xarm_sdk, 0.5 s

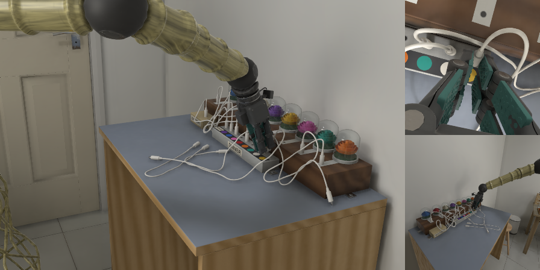R 930 -197 80, 36 8 -93, 21 -98 0, 11. Base. Camera 460 -1414 591, 22 91 -35, 97 -23 1
arm.set_servo_cartesian([930.2, -196.6, 79.5, -180.0, -21.7, 12.0])
arm.set_gripper_position(80)
base.move(0.0, 0.0, 0.0)

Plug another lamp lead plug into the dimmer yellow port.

arm.set_servo_cartesian([943.8, -193.6, 59.1, -180.0, -21.9, 12.0])
arm.set_gripper_position(0)
